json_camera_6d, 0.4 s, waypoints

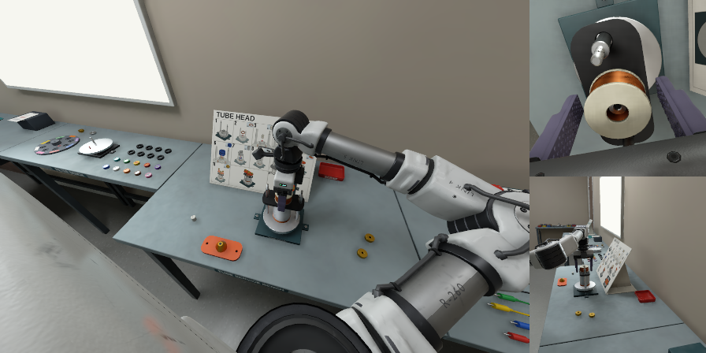R 58 62 533, 0 74 68, 24 -66 71, 72. Base. Camera 543, 0 -74 -68
{"arm": {"position": [0.058, 0.062, 0.533], "rotation": [-0.970, -0.163, 0.182, 0.244, -0.657, 0.713], "gripper": 0.072}, "base": [0.000, 0.000, 0.000]}

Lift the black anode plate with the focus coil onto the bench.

{"arm": {"position": [0.057, 0.066, 0.536], "rotation": [-0.970, -0.162, 0.184, 0.245, -0.657, 0.713], "gripper": 0.032}, "base": [0.000, 0.000, 0.000]}
